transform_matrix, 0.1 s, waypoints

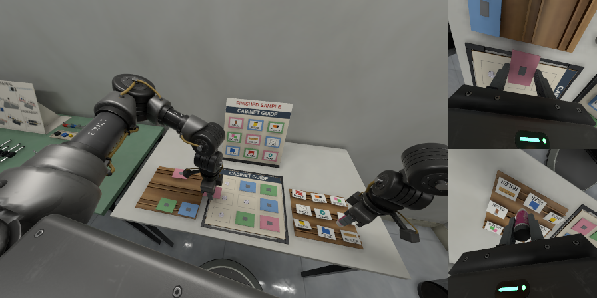R 409 -330 105, 0 0 -100, -71 71 0, 25. L 409 154 53, 0 0 -100, 100 8 0, 51. Base. Head 16 47. Camera 127 22 638, 66 19 -73, 28 -96 0
right matrix: -0.706 -0.709 -0.001 0.409 -0.709 0.706 -0.001 -0.330 0.002 0.000 -1.000 0.105; gripper: 0.025
left matrix: -0.077 0.997 0.004 0.409 0.997 0.077 -0.003 0.154 -0.003 0.004 -1.000 0.053; gripper: 0.051
base: 0.000 0.000 0.000
head: 0.282 0.819

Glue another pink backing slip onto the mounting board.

right matrix: -0.703 -0.711 0.000 0.409 -0.711 0.703 0.007 -0.330 -0.005 0.005 -1.000 0.105; gripper: 0.000
left matrix: -0.065 0.998 0.000 0.421 0.998 0.065 0.001 0.019 0.001 0.000 -1.000 0.046; gripper: 0.047
head: 0.284 0.815
